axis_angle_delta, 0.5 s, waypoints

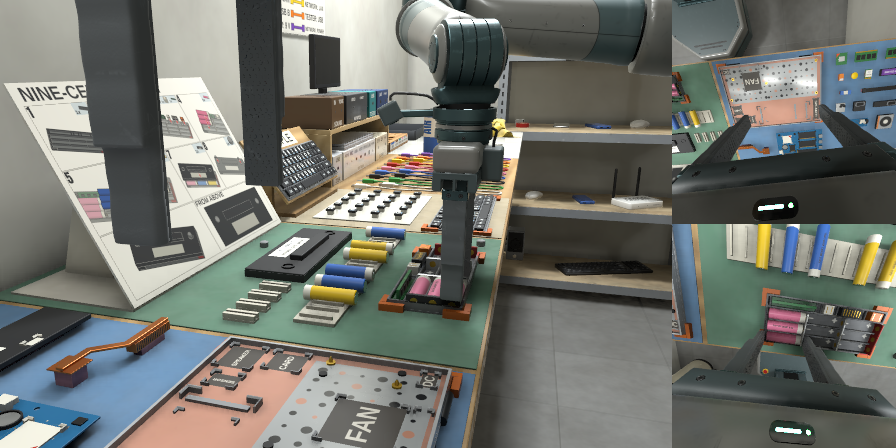R 422 111 34, 0 -1 -100, -4 -100 1, 72. L 530 496 214, 0 0 -100, 0 100 0, 128. Base. Camera 376 781 277, 27 -93 -26, -96 -28 -1

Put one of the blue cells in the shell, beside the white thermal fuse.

right position: 3.7 -1.0 3.4; rotation: 0.01 0.00 1.00 26.4; gripper: 7.7
left position: 0.0 0.0 0.0
base: 0.0 0.0 0.0
